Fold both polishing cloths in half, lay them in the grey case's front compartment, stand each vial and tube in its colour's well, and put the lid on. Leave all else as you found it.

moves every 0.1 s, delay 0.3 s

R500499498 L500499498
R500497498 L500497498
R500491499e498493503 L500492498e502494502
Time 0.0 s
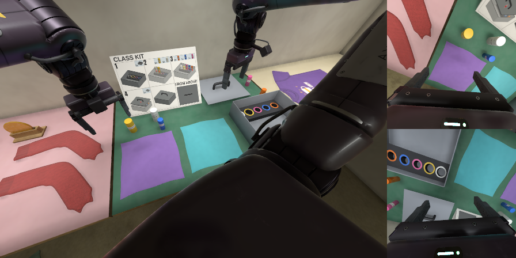C553 R542584375500600500425500434110e576500307 L428588321500600500575500566110e417510246 E458553

R500484499e498485503 L500485498e501486503
R500478498e498480503 L500479498e502481503
R500474497e497478501 L500474498e504479502
R500474498e496478501 L500475498e504479502
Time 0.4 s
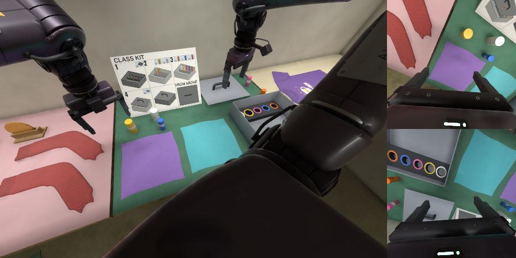C553 R542583375500600500425500434110e576500307 L428587321500600500575500566110e417510246 E458553

R500478498e497480503 L500479498e502481503
R500479499e498480503 L500479498e502481503
R500479499e498480503 L500479499e502481503
R500479498e498480503 L500479499e502481503
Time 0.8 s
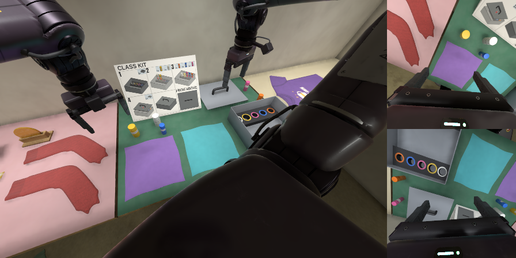C552 R542582375500600500425500434110e576499307 L428586321500600500575500566110e417510246 E458553

R500478498e498480502 L500479498e502481502
R500479498e498480503 L500480498e502481502
R500480498e498480503 L500481498e501481503
R500483498e499481504 L500483498e500482503
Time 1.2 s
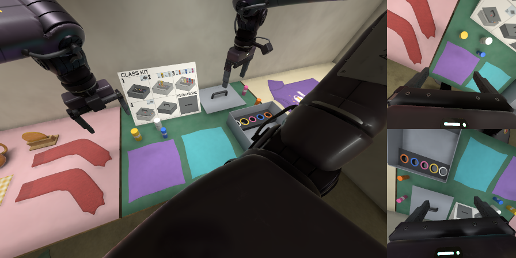C553 R542582375500600500425500434110e576499307 L428586321500600500575500566110e417510246 E458553

R500489498e499487504 L500489498e500488503
hold
hold
hold
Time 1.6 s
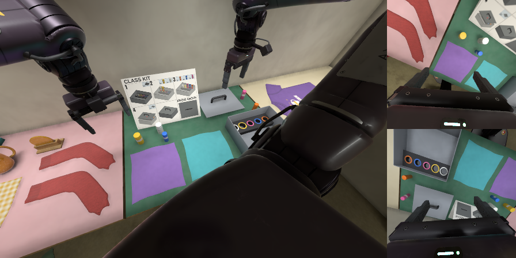C552 R542584375500600500425500434110e576500307 L428588321500600500575500566110e417510246 E458553

hold
hold
R500498498 B500500498
B500500489
B500500474
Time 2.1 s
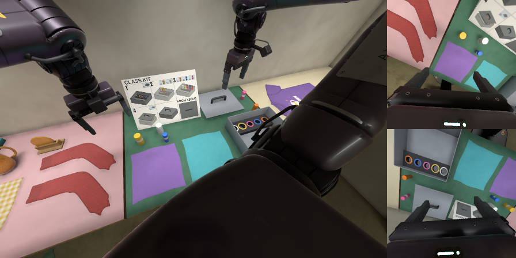C553 R542584375500600500425500434110e577500307 L428588321500600500575500566110e417510246 E458553

B500500458
B500499445
B500499437
B500499434
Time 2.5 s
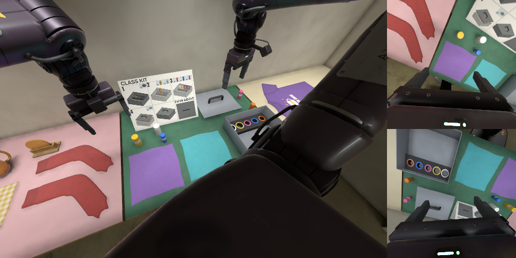C552 R543583375500600500425500434110e579500306 L429588321500600500575500566110e418510248 E458553

L500499497 B500500435
B499500440
B499500448
B500499461
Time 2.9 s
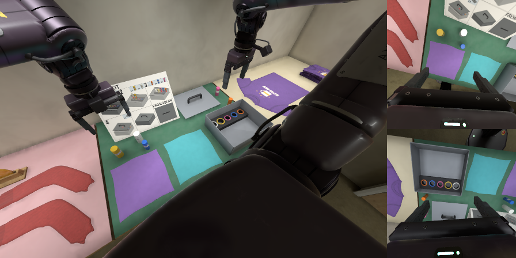C553 R542584375500600499425499434110e578500305 L429588321500600500575500566110e417510248 E458553

B500500477
hold
hold
hold
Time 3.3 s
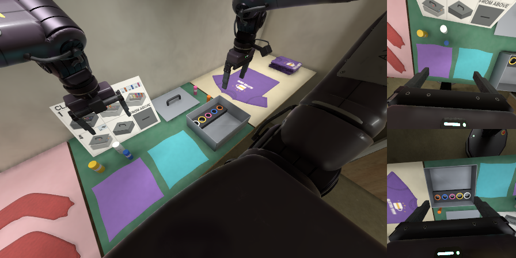C552 R542583375500600500425500434110e576500307 L428588321500600500575500566110e416510247 E458553

hold
hold
hold
E512501
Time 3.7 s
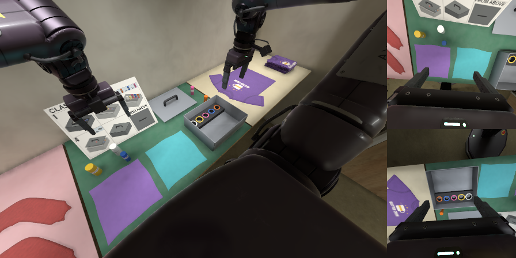C552 R542583375500600500425500434110e577500307 L428588321500600500575500566110e417510246 E458553

E537502
E571504
E600506
E615507
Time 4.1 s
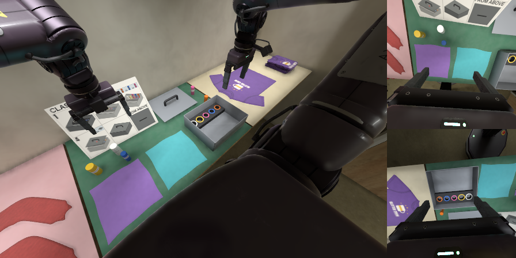C553 R546584374500600500423500436110e578500305 L431588323500600500577500564110e417510248 E460553

E613507
E594505
E561503
hold
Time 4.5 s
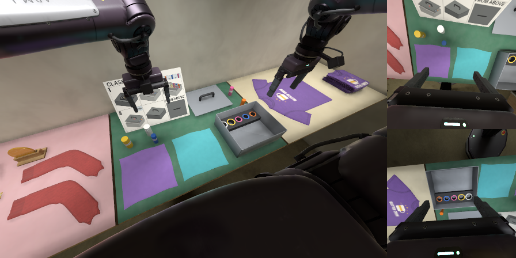C554 R601583342500600500404500473110e602499266 L475587343500600500596500527110e432510281 E484554

hold
hold
hold
hold
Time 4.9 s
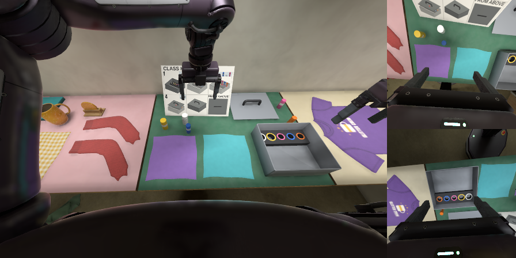C555 R627583311500600500400500500110e608499237 L505587345500600500600500500110e447509297 E500555

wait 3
R499500497
R500502495501501501500
R502505493501501503500
R502507492501501503500
R502508491502501503500
